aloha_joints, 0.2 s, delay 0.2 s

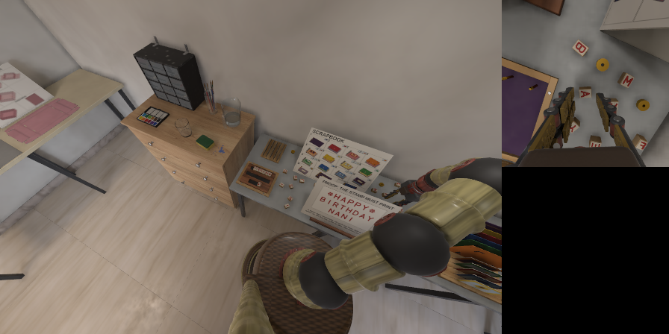R joints 53 39 30 70 1 41 -148, 433 -533 66, 0 2 -100, 100 9 0, 38. Torso joints 285. Base. Camera 44 189 961, 50 6 -86, 12 -99 -1
[0.926, 0.677, 0.521, 1.230, 0.009, 0.722, -2.589, 0.29, 0.285, 0.000, 0.000, 0.000]

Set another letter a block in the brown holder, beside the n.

[0.926, 0.693, 0.526, 1.220, 0.000, 0.701, -2.582, 0.29, 0.285, 0.000, 0.000, 0.000]
